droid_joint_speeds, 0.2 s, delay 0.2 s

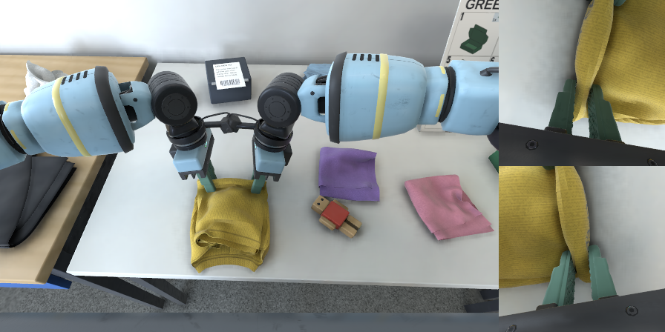R joints 119 18 -106 89 104 -67 -24, 481 -15 799, -17 19 -97, 98 3 -17, 16. L joints 107 30 -89 95 92 -79 -28, 484 85 800, -17 -20 -97, -99 4 17, 15. Torso joints 367. Base. Head 0 54. Camera 200 0 1259, 58 0 -81, 0 -100 0

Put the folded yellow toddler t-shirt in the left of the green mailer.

[0.01, 0.02, 0.00, 0.04, -0.01, 0.00, 0.03, 0.94, 0.00, 0.02, 0.00, 0.06, -0.01, -0.01, 0.04, 0.94, 0.000, 0.000, 0.000, 0.00, 0.00, 0.00]
